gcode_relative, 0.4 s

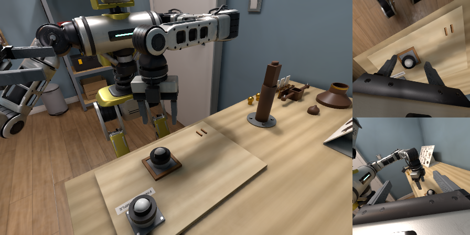R 361 -247 1151, 18 98 -7, 98 -19 -12, 110. L 413 -36 959, -1 0 -100, 59 81 0, 72. Base. Camera 812 -201 1244, -73 40 -55, 51 86 -5

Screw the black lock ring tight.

M2
